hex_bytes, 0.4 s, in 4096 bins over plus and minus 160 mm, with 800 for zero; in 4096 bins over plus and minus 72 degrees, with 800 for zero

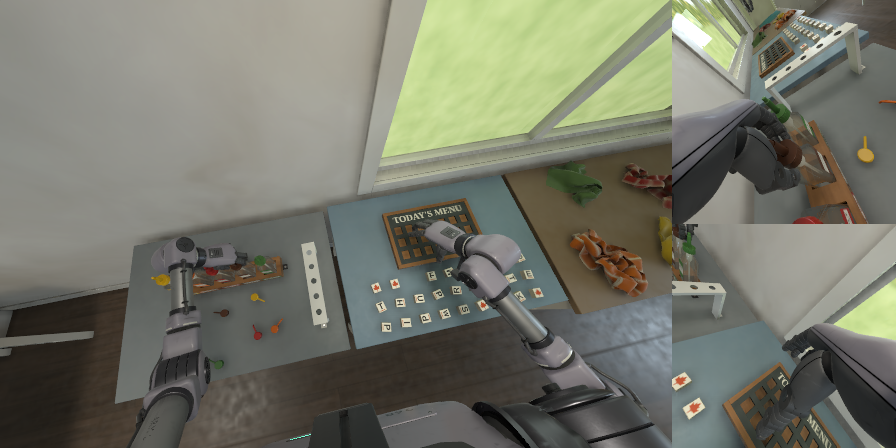R 285 697 197, 0 100 0, -60 0 80, 96, tips 15 -12 123, 26 105 124, 5 106 125, -16 106 122, -40 102 103. L -373 838 164, -1 100 -1, -94 -2 -33, 41, tips 15 -18 124, 23 -74 125, 5 -75 125, -12 -41 59, -27 -39 53. Base. Camera 1789, 0 93 36, 100 0 0

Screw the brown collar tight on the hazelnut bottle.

8008008008008008000008008008008008008008008008008008008008008008007FF7F88048088012C891780080080080080080080080080080481283B805812836800800800
